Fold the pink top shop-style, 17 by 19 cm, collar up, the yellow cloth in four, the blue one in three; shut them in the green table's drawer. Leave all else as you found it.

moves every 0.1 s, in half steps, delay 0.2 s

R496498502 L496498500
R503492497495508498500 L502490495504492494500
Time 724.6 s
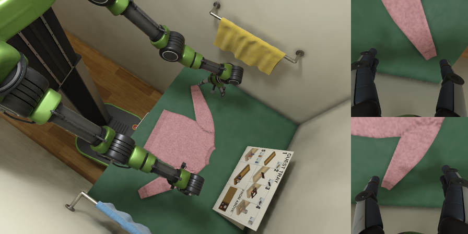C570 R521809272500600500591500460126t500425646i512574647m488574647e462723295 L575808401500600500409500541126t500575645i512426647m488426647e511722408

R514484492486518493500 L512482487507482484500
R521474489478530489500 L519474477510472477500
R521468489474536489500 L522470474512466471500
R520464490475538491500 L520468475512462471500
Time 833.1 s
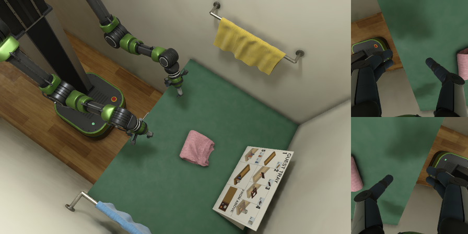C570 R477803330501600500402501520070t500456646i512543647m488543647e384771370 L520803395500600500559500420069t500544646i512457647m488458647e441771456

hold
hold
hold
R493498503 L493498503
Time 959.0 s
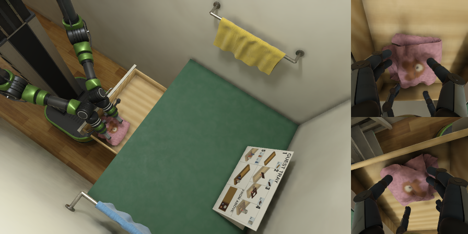C570 R421849343503600496428506569074t500454646i512545647m488544647e325775378 L434850368503600498580496441081t500550646i512452647m488452647e390774458

R502456504498484501500 L516452507501498502500
R500468504496490502500 L513464505
R499478503496494502500 L510474503i500499500
R499488503498496501500 L505486502
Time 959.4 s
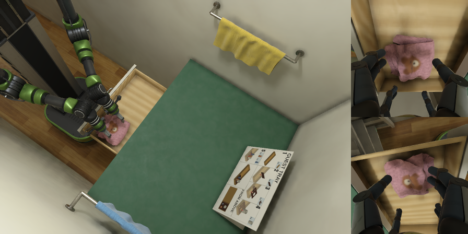C570 R421841344503600495421505561076t500453646i512546647m488546647e323775378 L437841369503600498581497442099t500559645i512443647m488442647e389775460

hold
hold
hold
Rt500504500i500496500m500497500 Lt500495500i500503500m500503500
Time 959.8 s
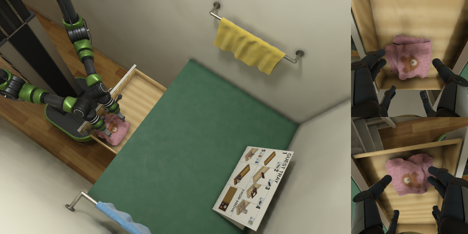C570 R421839344503600494419505559076t500453646i512546647m488546647e323775378 L438839369502600498581497442099t500559645i512442647m488442647e390775460

R498500501t500512500i500489500m500489500 L496500502t500487500i500511500m500511500
R496502502t500512500i500489500 L494502502m500511500
R494504502t500512500i500488500m500488500 L493504503499500498500t500488500i500511500m500511500
R493506505t500512500i500488500m500488500 L491506504t500488500i500511500m500511500
R491506506499498498500t500512500i500488500m500487500 L489508505t500488500i500512500m500512500
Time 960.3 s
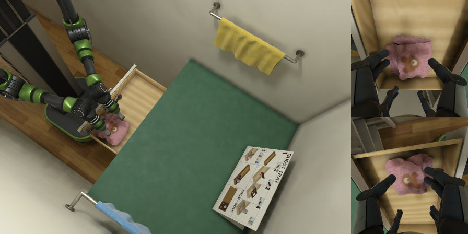C570 R421840344503600495419505559057t500463646i512537647m488537647e322775378 L437839369502600498581497442079t500547645i512452647m488451647e390775460

R490508506t500512500i500487500m500487500 L487508505499498498500t500488500i500512500m500512500
R488510507t500512500i500487500m500487500 L485510506t500488500i500512500m500512500
R486512508t500504499i500497499m500496499 L483512507t500488500i500512500m500512500
R485512510t500512496i500491497m500490497 L483512507t500488500i500513500m500512500
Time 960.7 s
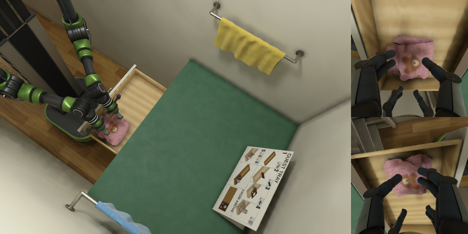C570 R420841344503600494419506558032t500475646i512525647m488524647e321775379 L436840370503600498581496442055t500535645i512463647m488463647e389775461

R485512510t500502499i500498499m500497499 L483512507t500488500i500513500m500513500
R487512510499498498500t500510497i500491498m500491498 L483512507t500495500i500512500m500512500
R486512508t500498502i500500501m500500501 L483512507497500499500t500495500i500506500m500506500
R486512508t500502500i500498500m500498500 L483512507t500499500i500502500m500501500
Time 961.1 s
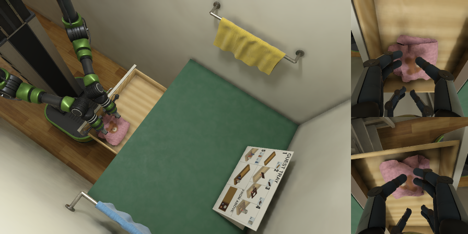C570 R418843346503600494419506558013t500486644i512516645m488514646e319775379 L433843371504600498582496442024t500519646i512479647m488479647e388775462

R486512508502498499500t500509496i500492497m500492497 L481514508499498498500t500493498i500504498m500504498
R487512510t500498501i500500501m500502501 L481514508499498498500t500499500i500502500m500501500
R486512508t500495502 L481514508t500495498i500505498m500505498
R486512508499498498500 L483512507t500493497i500507498m500507498
